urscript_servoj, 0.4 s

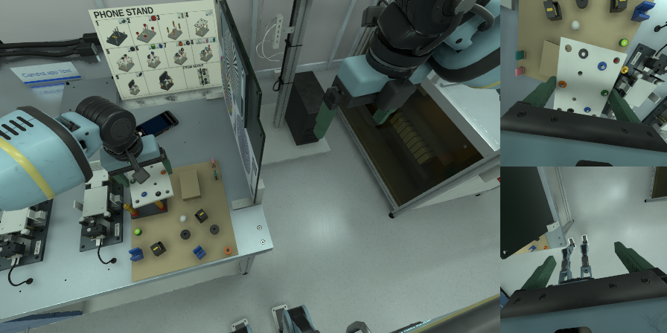R joints 108 39 -64 111 -75 115 -104, 393 -179 348, 0 0 -100, 0 -100 0, 110. L joints 110 37 -109 87 96 -75 -127, 526 227 121, 0 -1 -100, -8 100 -1, 95. Torso joints 493. Base. Camera 195 80 655, 46 -18 -87, -30 -95 4
servoj([1.8834, 0.6770, -1.1206, 1.9379, -1.3173, 2.0077, -1.8101]) # right
rq_move(0) # right
servoj([1.9163, 0.6482, -1.9050, 1.5214, 1.6793, -1.3057, -2.2209]) # left
rq_move(34) # left
set_torso([0.493])
set_base([0.000, 0.000, 0.0000])

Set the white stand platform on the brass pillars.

servoj([1.8832, 0.6761, -1.1214, 1.9372, -1.3178, 2.0079, -1.8102]) # right
servoj([1.9111, 0.6983, -1.9026, 1.4907, 1.6703, -1.3128, -2.4257]) # left
rq_move(54) # left
